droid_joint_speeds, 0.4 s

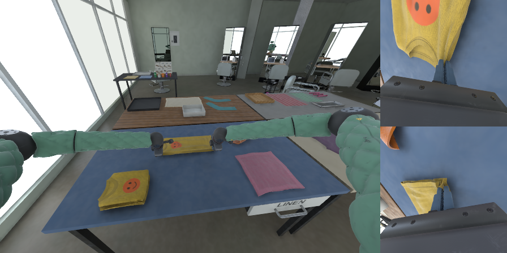R joints 91 49 -117 106 -123 54 -19, 818 -268 828, 42 0 -91, -91 0 -42, 4. L joints 85 37 -108 104 54 -64 -10, 817 114 828, 42 0 -91, -91 0 -42, 4. Torso joints 697. Base. Head -7 33. Camera 153 -12 1475, 83 -10 -55, -12 -99 0

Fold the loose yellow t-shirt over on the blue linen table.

[0.00, 0.00, 0.00, 0.00, 0.00, 0.00, 0.00, 1.00, 0.00, 0.00, 0.00, 0.00, 0.00, 0.00, 0.00, 1.00, -0.001, 0.000, 0.000, 0.000, 0.00, 0.00]
